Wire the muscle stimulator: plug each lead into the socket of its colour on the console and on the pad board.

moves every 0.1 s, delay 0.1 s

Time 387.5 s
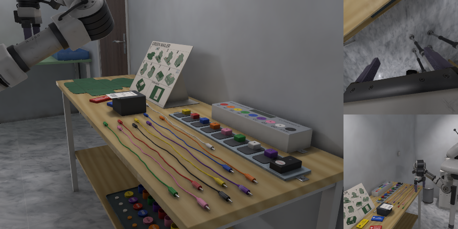C517 R388522504500600501520501402110e451497447

hold
R500498500
R500493500e500493500
R500487500e500486500
R500480500e500480500
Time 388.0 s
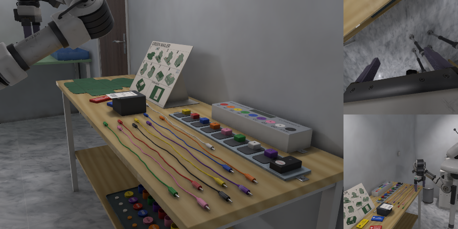C517 R388520504500600501520501402110e451496447

R500476500e499477500
R500473500e499476500
R500475500e499477500
R500479500e500479500
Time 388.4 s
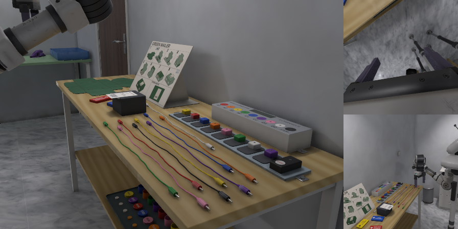C517 R388509504500600501520501402110e450487447

R500480500e500479500
R500480500e500479500
R500479500e500479500
R500479500e500479500
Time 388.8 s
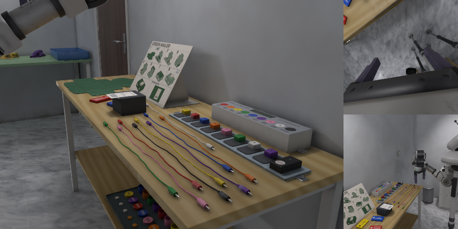C517 R388500504500600501520501402110e450476447

R500479500e500479500
R500479500e500479500
R500479500e500479500
R500480500e500479500
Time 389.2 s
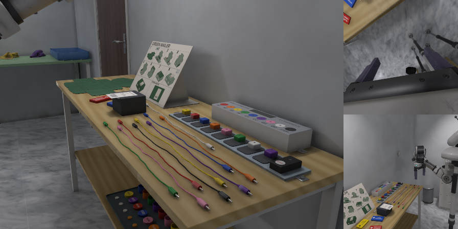C517 R388491504500600501520501402110e450467447

R500482500e501480500
R500487500e502483500
R500493500
hold
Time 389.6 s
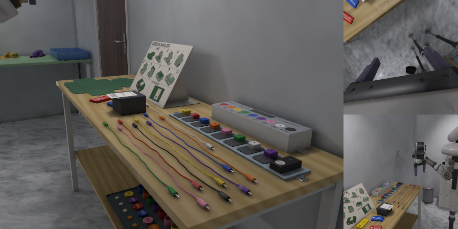C517 R388485504500600501520501402110e451461447

hold
hold
hold
B503501500
R500500500 B513503500
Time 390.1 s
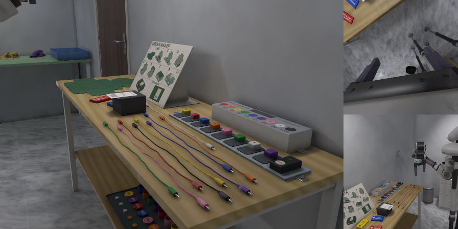C517 R388485504500600501520501402110e451460448

B526507500
B534509500
B530508500
B516504500
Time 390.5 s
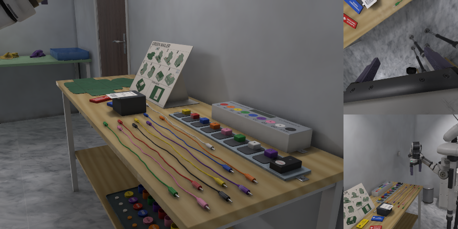C517 R399486510499600501520501402110e462460453

hold
hold
hold
hold
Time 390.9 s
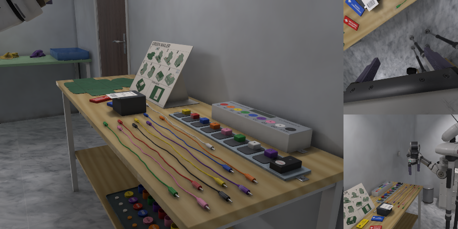C517 R399485509500600501520501402110e463460453

hold
hold
hold
R500501500
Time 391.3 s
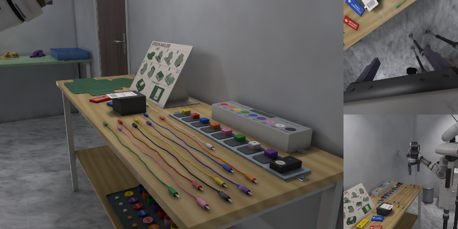C517 R399485509500600501520501402110e463460453

R499503501499500502500
R498505501498500505500e502502497
R497507501498501507500e503501493
R496509502498502509500e505502491
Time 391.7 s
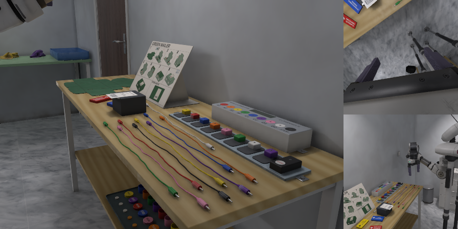C517 R399487510494600499520500402110e463461452

R494510503497502512500e506505491
R494512504496503515500e507506489
R494512506496504518500e508507486
R494512508497506520500e509508484
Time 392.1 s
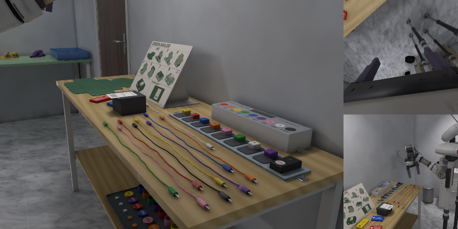C517 R397491511477597495517499401110e465462449

R494511511498508522500e509509481
R496509515499511525500e510511479
R500506519500514527500e510512477
R506504524501518527500e510512474
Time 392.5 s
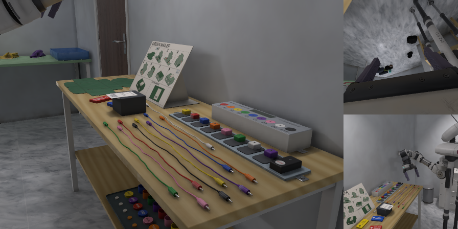C517 R395496517446584498504500400110e469466442

R514503530502521528500e509512472
R524502535503525528500e508513470
R537503539504530528500e507514468
R552505542504535527500e506515466
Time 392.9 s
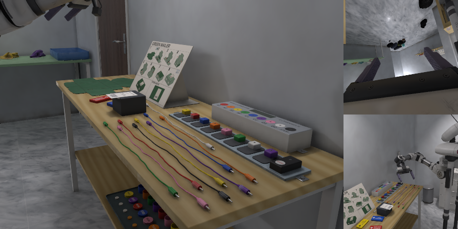C517 R405497532419552528466499406110e473473427

R568509542503539526500e505515466
R584515538501543525500e503515466
R599525531498547525500e501514466
R611538520494550524500e500515467
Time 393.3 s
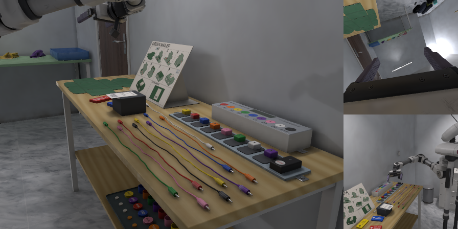C517 R439504547437523575422479441110e475479413

R616550505490551524500e499515471
R613561490486549524500e498512474
R603570477483547524500e498510481
R590575466480545525500
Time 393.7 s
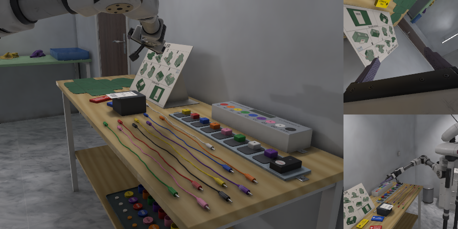C517 R480524545485524596414449500110e474483404

R576576459477543527500
R562571456477543529500e500495505
R546560460477543529500e501490515
R529544468478543529500e501482527
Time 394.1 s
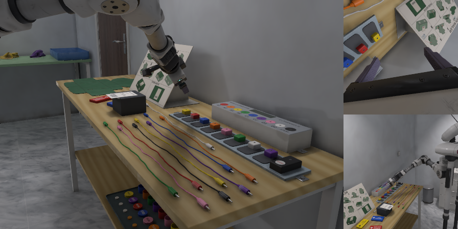C517 R513558526529560575468432567110e474483403

R515521480480544526500e500473539
R503502491483544522500e497469546
R494488499486542517500e494469549
R488481501488539511500e491472546
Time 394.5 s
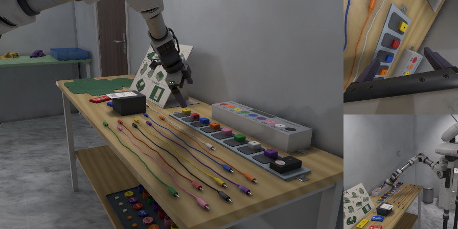C517 R516562519539583540529448580110e474475415

R487480497488535507500e491478540
R490484489487531503500e492486533
R496490480486526501500e496496525
R502498471484521499500e500505516
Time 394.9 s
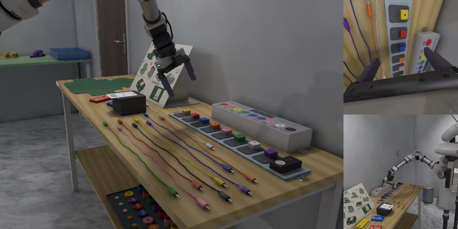C517 R512555515542591500572467561110e470466433

R507503464482516498500e503511510
R511507459481512498500e505515505
R513510457481509499500e507519501
R513512456482508500500e508522497
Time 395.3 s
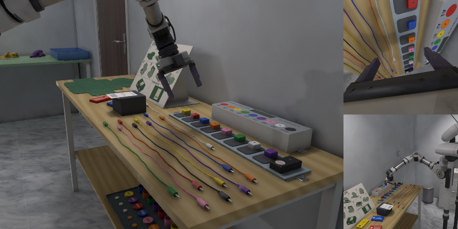C517 R516558498541586469583480552110e472471435

R512513457483506500500e508523495
R511512460484504501500e507522495
R508510465486504501500e505518494
R506509471488503501500e504516496
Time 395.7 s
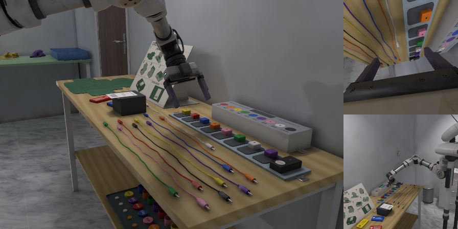C517 R520563481536577447587493549110e475480433

R504507477490502501500e503513496
R503505483493502501500e503512497
R501503489495501501500
R501501494
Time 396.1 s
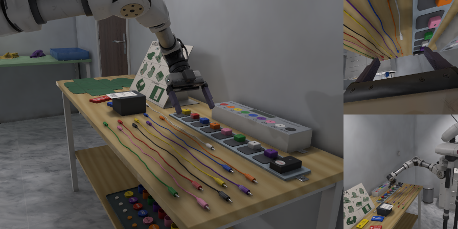C517 R521565474533572439588499547110e476484432

hold
hold
hold
R503508496500501500460
R507516492500501500460
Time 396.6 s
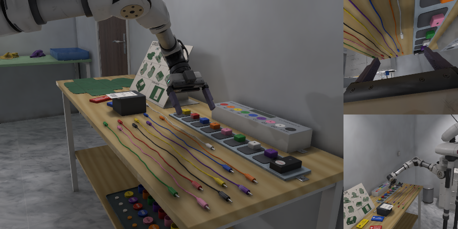C517 R521565473533571438588500547110e476486432

R508521489500501500460
R508520489
R508520490500501499460
R508520490500501499460
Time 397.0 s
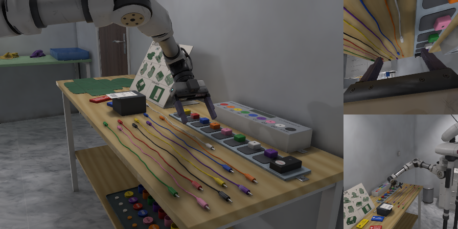C517 R524573469532571437589500546087e477490430

R508520490500501500460e501510500
R508520489500501500464
R507520490
R507521490
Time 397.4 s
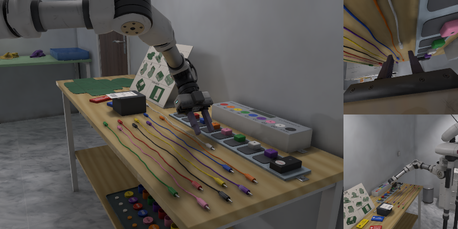C517 R528582464532570436590500544023e478496429

R506519491
R505516492
R503510496
R501505498
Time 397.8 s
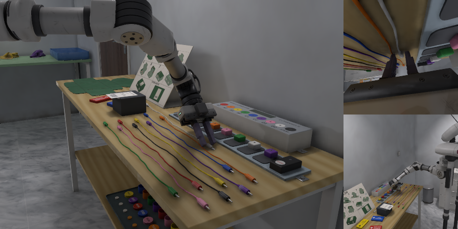C517 R530589460531570436590500544023e478500429

hold
hold
hold
R501504498501500500477
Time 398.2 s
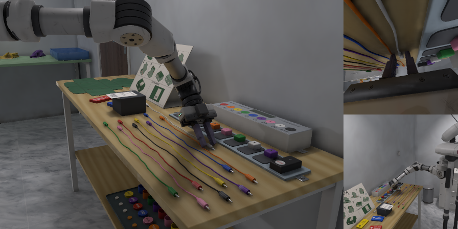C517 R530589460531570436590500544023e478500429

hold
hold
R501504498500500499500
hold
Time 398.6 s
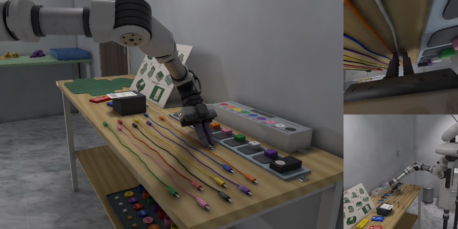C517 R530589460531570436590500544011e478500429

hold
R504499494502500499500
R508488485503502499500
R514480472507505498500e499478468
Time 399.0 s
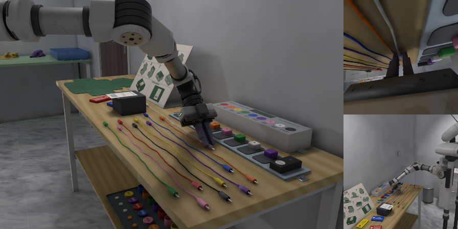C517 R531588459531571437590499543011e478500428

R518478462512508496500e497475456
R520482455515510495500e495481450
R522486453516511495500e491486447
R524488454516512495500e489492451
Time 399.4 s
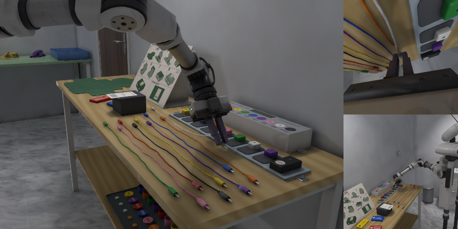C517 R538580442529579446594487531011e477491411

R525488453516512495500e487494454
R525489453516511495500e486497457
R525490453516511495500e485500460
R526489454516511495500e485504464
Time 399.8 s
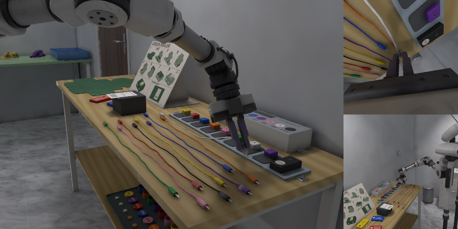C517 R548575422527588461596475511011e471489392

R527487455516511495500e485506468
R529482461516511495500e489503478
R532475471516511494500
R531468490515511494500
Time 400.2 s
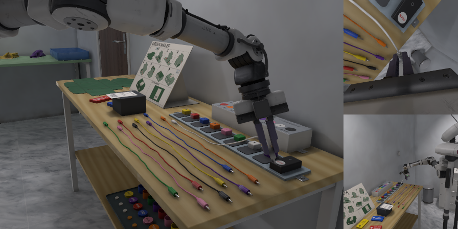C517 R560569404528593477594469488011e465490379

R528465511515511495500
R524465528516511495500
R521469537516512495500
R518474541516512495500e507496516
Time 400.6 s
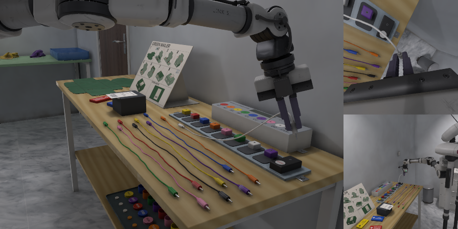C517 R571555410533594494588467466011e466491381

R516479544516511495500e506498515
R514482545516511494500e507500513
R512486546516511495500e505502512
R510489547516511495500e505503511
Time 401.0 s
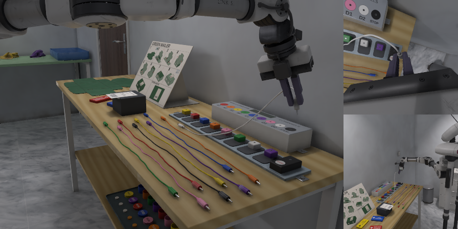C517 R578545430542590511577472442011e470490389

R509492547516511495500e505503511
R509496548516511494500
R508500548516511494500
R506507548516511495500
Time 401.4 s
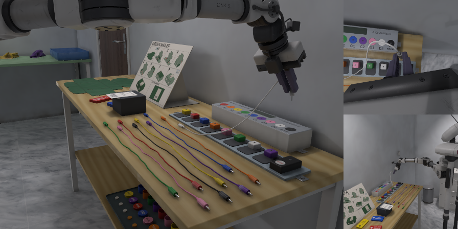C517 R582543450551583523564481425011e472493393

R506513546516511495500e505511512
R504524539515511495500
R502535530514511495500
R501541519511508497500
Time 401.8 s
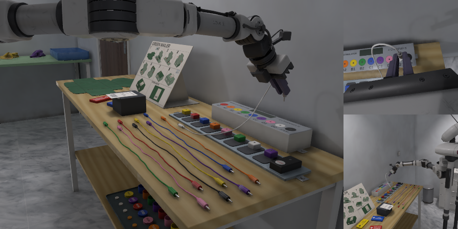C517 R584550466560574531552493415011e474497397

R501539510
R501527503502501499500
R500512501
R499503499
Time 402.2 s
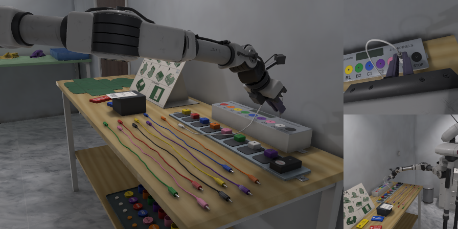C517 R584564470564570533547499412011e474506399

hold
hold
hold
hold
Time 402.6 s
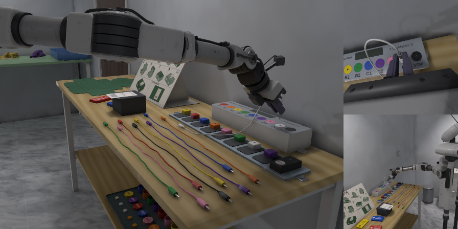C517 R584565469564570533547498412011e474507398

R501500499
R502501498500500501500
R501505499e501499503
R500507500
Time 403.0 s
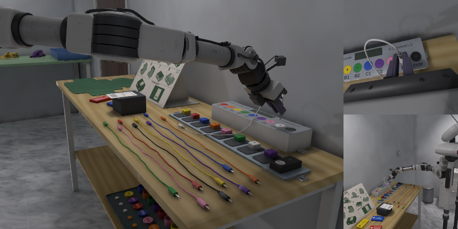C517 R585565469563570533547499412011e474507399

R500505500
hold
hold
R500500500
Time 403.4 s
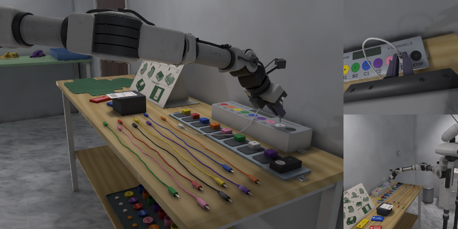C517 R585567469563570533547499412011e474507399

R500501500
R500503500
R500506500
R500510500
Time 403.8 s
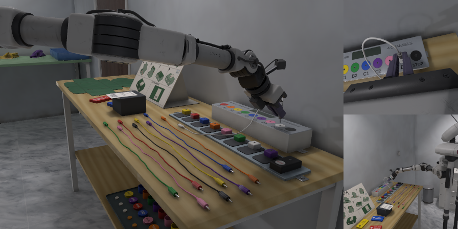C517 R585567469563570533547499412011e474508399

R500512500
R500508500
R499505500500500500500
R499503500
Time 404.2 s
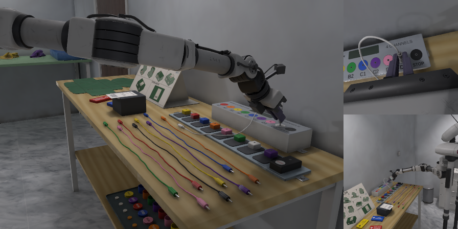C517 R585570469564570533547499412011e474510400

hold
hold
hold
R499507500
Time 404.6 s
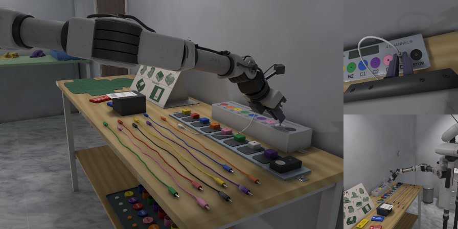C517 R585570469564569533547499412011e474510400

R499512500
R499517500499500503500
R499519500498500504500
R499519500
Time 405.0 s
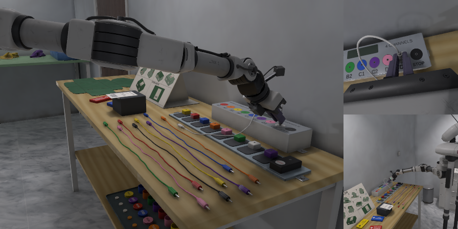C517 R585572469564569533547499412011e474512401

R499516500
R499506500499500502500
R499499500500500500500
R499497500e499493497
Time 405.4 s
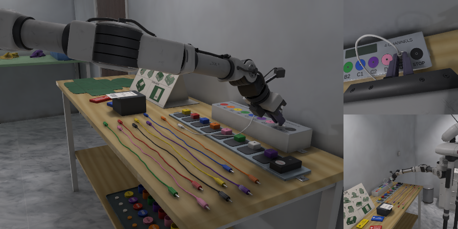C517 R585573469564570533547499412011e474512401

Re501495500
hold
hold
R499497500500500500511
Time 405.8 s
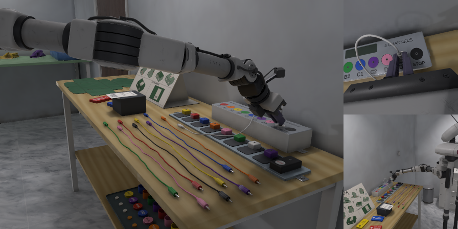C517 R585573469564570533547499412011e474511400

hold
hold
hold
hold
hold
